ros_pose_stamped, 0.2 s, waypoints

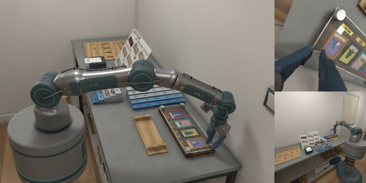R 763 -102 53, -7 14 -99, -40 90 15, 24. Base. Camera 248 -1109 974, 13 84 -52, 99 -13 3
pose: {position: {x: 0.7628, y: -0.1015, z: 0.0533}, orientation: {x: 0.209, y: -0.975, z: -0.075, w: 0.019}}
gripper: {position: 0.0242}
base: {forward: 0.0000, left: 0.0000, turn_left: 0.000}

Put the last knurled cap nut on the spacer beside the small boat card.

pose: {position: {x: 0.7627, y: -0.1013, z: 0.0500}, orientation: {x: 0.208, y: -0.975, z: -0.075, w: 0.019}}
gripper: {position: 0.0204}
